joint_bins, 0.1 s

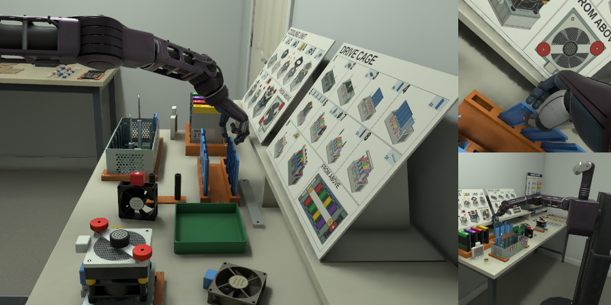R joints 94 22 -118 50 79 -50 60, 698 -195 115, -4 1 -100, 94 -35 -4, 12, tips 13 26 104, 20 51 105, 5 51 105, -8 34 55, -18 33 50. Torso joints 651. Base. Camera 244 -1042 458, 43 82 -37, 89 -44 6

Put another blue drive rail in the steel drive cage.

128 128 128 128 128 128 128 17 128 128 128 128 127 128 128 126 128 128 128 128 128 128 128 128 128 128 128
